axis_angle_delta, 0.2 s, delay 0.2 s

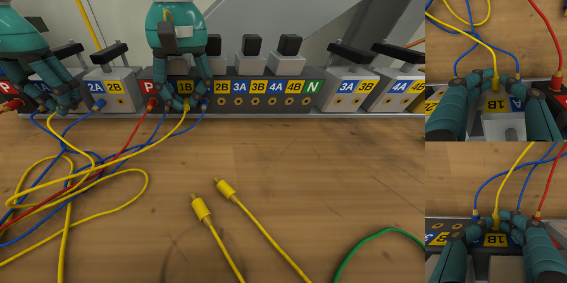R 469 54 55, -1 0 -100, -9 100 0, 7, tips 0 -12 144, 12 12 146, -12 11 146. L 458 301 51, -1 0 -100, 10 99 0, 8, tips 0 13 145, 12 -12 146, -12 -13 146. Base. Head 0 43. Camera 191 0 203, 73 0 -68, 0 -100 0

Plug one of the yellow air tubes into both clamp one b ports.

right position: -0.1 0.0 0.1; rotation: 0.35 0.46 -0.81 0.3; gripper: 0.0; thumb: 0.0 2.6 -1.5; index: 0.0 -2.2 -1.1; middle: 0.0 -2.1 -1.1
left position: 0.1 -0.1 0.1; gripper: 0.0; thumb: 0.0 -2.8 -1.7; index: 0.0 2.1 -1.1; middle: 0.0 2.3 -1.1
base: 0.0 0.0 0.0
head: 0.1 -0.1
